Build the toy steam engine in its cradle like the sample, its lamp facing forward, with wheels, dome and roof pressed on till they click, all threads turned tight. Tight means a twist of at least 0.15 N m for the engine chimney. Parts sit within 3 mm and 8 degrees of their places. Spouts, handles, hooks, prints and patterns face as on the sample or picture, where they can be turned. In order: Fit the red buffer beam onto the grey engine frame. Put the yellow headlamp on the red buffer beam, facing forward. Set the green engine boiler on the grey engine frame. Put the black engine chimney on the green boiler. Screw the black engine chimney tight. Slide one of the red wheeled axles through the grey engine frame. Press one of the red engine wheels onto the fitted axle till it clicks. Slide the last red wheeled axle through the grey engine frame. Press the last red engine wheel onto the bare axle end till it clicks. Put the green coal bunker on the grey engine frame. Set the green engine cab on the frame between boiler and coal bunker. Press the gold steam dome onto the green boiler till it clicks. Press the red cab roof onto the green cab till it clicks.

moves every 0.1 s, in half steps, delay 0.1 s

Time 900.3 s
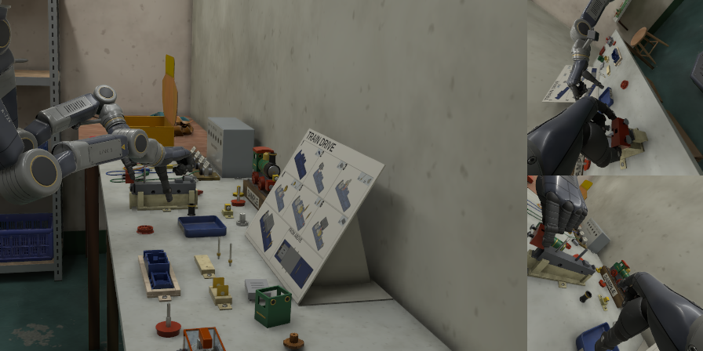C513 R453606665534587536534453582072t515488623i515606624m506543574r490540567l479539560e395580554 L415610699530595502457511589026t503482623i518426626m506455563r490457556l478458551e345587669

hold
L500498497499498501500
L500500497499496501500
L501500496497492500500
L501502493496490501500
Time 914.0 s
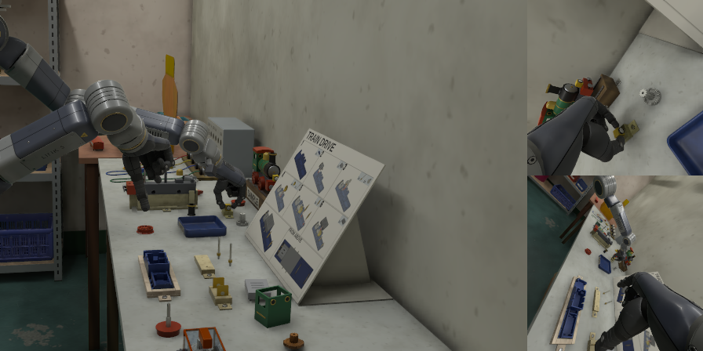C513 R453585555527594519504479598072t515488623i515606624m506543574r490540567l479539560e379582510 L484627692490594533404500470010t515471623i516436624m506456574r490459566l478461559e386565676

Lt500501500
hold
L499496499
hold
hold
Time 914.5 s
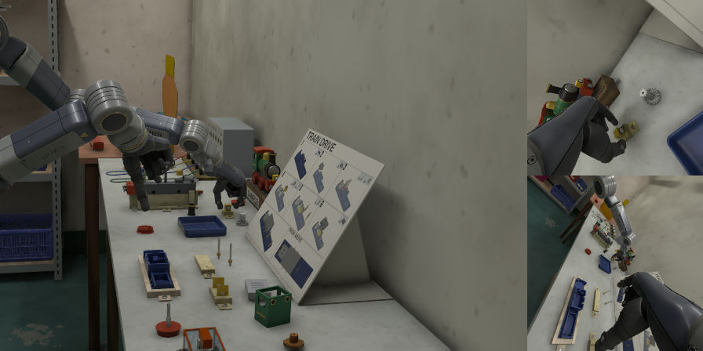C513 R453585555527594519504479598072t515488623i515606624m506543574r490540567l479539560e379582510 L484627692489594533405500470017t515475624i515431626m506457574r490459566l479461560e386565676

hold
Lt500495500i500506500
hold
Li500506500
Lt500496500i501506500
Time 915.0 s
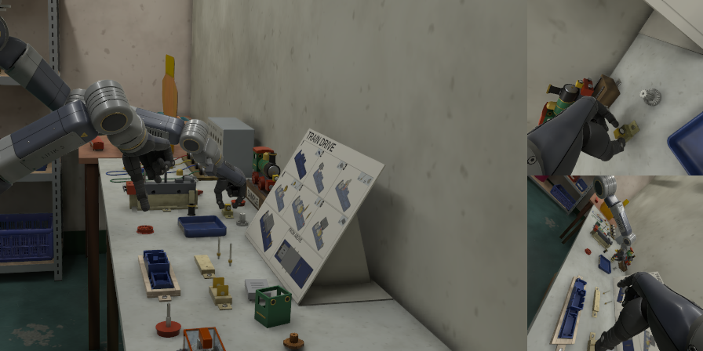C513 R453585555527594519504479598072t515488623i515606624m506543574r490540567l479539560e379582510 L484627692490594533404500470011t515472624i515435626m506457574r490459566l479461560e387565676

Li501506500
Lt500497500i501506500
Lt500496500i500506500
Lt500494499i500507498
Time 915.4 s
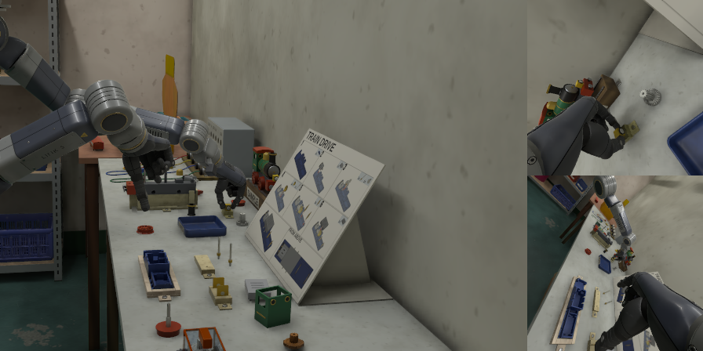C513 R453585555527594519504479598072t515488623i515606624m506543574r490540567l479539560e379582510 L484627692490594533405500470005t515469624i516441626m506457574r490459566l479461560e387565676

L497500500t502484495i503516493m500500497r500500497l500500498
Lt503474489i505525487
L497490500t503472488i505526487m500500497r500500497l501500497
L497472500t503472488i504527487m500500497r500500497
